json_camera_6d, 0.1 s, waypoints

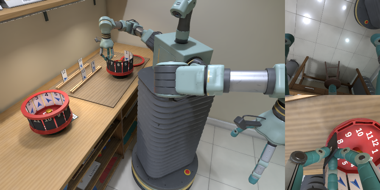R -247 -261 1302, -5 80 60, 85 -28 44, 7, tips 0 -14 146, 8 7 145, -9 6 146. L 315 162 495, -3 79 61, -43 -56 71, 142, tips 0 82 147, 71 -41 147, -71 -41 147. Base. Camera 759, 3 -79 -61
{"right": {"position": [-0.247, -0.261, 1.302], "rotation": [-0.522, -0.532, 0.666, 0.851, -0.280, 0.444], "gripper": 0.007, "thumb": [0.000, -0.014, 0.146], "index": [0.008, 0.007, 0.145], "middle": [-0.009, 0.006, 0.146]}, "left": {"position": [0.315, 0.162, 0.495], "rotation": [-0.904, 0.239, -0.354, -0.426, -0.560, 0.710], "gripper": 0.142, "thumb": [0.000, 0.082, 0.147], "index": [0.071, -0.041, 0.147], "middle": [-0.071, -0.041, 0.147]}, "base": [0.000, 0.000, 0.000]}

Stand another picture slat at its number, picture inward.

{"right": {"position": [-0.248, -0.285, 1.284], "rotation": [-0.517, -0.534, 0.668, 0.854, -0.277, 0.440], "gripper": 0.035, "thumb": [0.000, -0.027, 0.147], "index": [0.022, 0.014, 0.147], "middle": [-0.022, 0.013, 0.147]}, "left": {"position": [0.316, 0.162, 0.495], "rotation": [-0.904, 0.238, -0.355, -0.426, -0.560, 0.710], "gripper": 0.142, "thumb": [0.000, 0.082, 0.147], "index": [0.071, -0.041, 0.147], "middle": [-0.071, -0.041, 0.147]}, "base": [0.000, 0.000, 0.000]}
